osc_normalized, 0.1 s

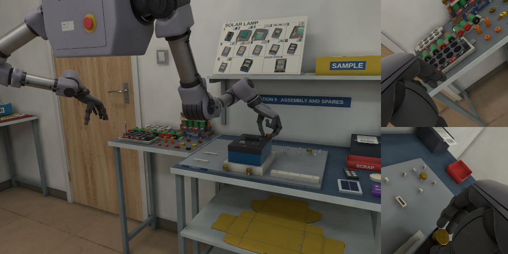R 523 -391 127, -1 1 -100, 31 -95 -1, 26, tips 15 27 124, 22 67 125, 5 67 125, -12 41 59, -27 38 54. L 275 360 178, 0 0 -100, -100 0 0, 96, tips 15 12 123, 26 -105 124, 5 -106 125, -16 -106 122, -40 -102 103. Base. Camera -676 -678 451, 85 47 -23, 48 -88 -3

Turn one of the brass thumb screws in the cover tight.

[0.001, -0.004, 0.000, -0.003, -0.002, 0.321, 0.45, 0.000, 0.000, 0.000, 0.000, 0.000, 0.000, 0.000, 0.000, 0.000, 0.001, -0.001, 0.020, 0.001, -0.004, 0.014, 0.000, 0.000, 0.000, 0.000, 0.000, 0.000, -1.00, 0.000, 0.000, 0.000, 0.000, 0.000, 0.000, 0.000, 0.000, 0.000, 0.000, 0.000, 0.000, 0.000, 0.000, 0.000, 0.000, 0.000, 0.000]
